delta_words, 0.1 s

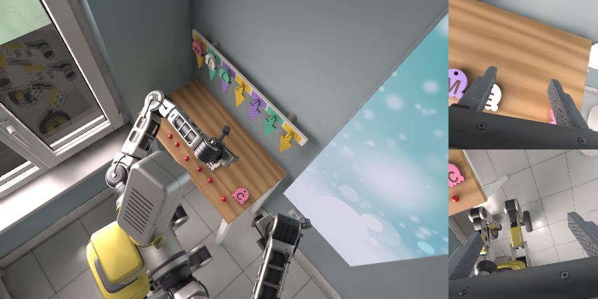R 198 891 120, 0 100 0, 54 0 -84, 110. L 101 1019 471, 44 81 38, 69 -4 -72, 67. Base. Camera 1178, 7 90 43, 100 -8 0

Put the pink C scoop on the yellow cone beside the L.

R right 0 tipaway 0 L right 20 down 27 near 48 tipnear 9 ccw 1 tipleft 9 B500500500
